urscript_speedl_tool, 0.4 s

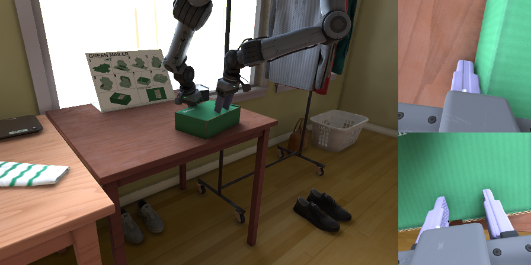R 100 340 1078, -20 97 16, 63 0 78, 50. L -14 405 1171, 22 94 26, 78 0 -63, 0. Base. Camera 429, 1 39 92, 100 -1 0

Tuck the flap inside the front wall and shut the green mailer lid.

speedl(in_tool([0.001, 0.000, -0.011, 0.00, 0.00, 0.00]), a=5) # right
rq_move(120) # right
speedl(in_tool([0.009, -0.004, -0.022, 0.00, 0.00, 0.00]), a=5) # left
rq_move(255) # left
set_base([0.000, 0.000, 0.000])
